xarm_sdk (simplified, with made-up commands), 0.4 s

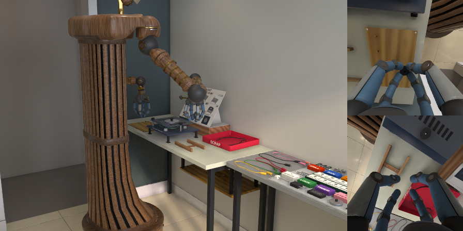R 450 -264 188, 0 0 -100, 94 -35 0, 43, tips 0 -32 179, 32 0 179, 0 31 179, -32 0 179. L 390 326 118, 1 0 -100, -73 -68 -1, 21, tips 0 18 179, 20 0 178, 1 -22 179, -21 -1 179. Base. Camera -1232 -2185 789, 60 77 -22, 79 -61 0
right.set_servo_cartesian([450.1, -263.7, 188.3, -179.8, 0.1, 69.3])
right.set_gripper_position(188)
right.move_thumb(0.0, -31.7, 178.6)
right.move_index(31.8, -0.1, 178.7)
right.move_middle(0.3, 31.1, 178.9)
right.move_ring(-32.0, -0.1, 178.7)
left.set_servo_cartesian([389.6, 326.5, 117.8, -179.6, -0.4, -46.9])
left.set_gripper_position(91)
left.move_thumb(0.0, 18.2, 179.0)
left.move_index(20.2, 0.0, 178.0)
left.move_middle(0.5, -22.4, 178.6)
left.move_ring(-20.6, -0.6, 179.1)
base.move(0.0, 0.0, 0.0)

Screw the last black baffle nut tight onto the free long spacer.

right.set_servo_cartesian([450.3, -263.9, 188.2, -179.8, 0.0, 69.3])
right.set_gripper_position(190)
right.move_thumb(0.0, -31.0, 178.3)
right.move_index(31.9, -0.1, 178.6)
right.move_middle(0.6, 31.0, 178.8)
right.move_ring(-32.1, -0.2, 178.6)
left.set_servo_cartesian([436.9, 275.2, 170.8, -179.7, 0.2, -40.4])
left.set_gripper_position(24)
left.move_thumb(0.0, 9.3, 173.9)
left.move_index(10.3, 0.0, 173.0)
left.move_middle(0.4, -9.5, 172.8)
left.move_ring(-7.8, 0.3, 172.1)
base.move(0.0, -0.1, 0.0)
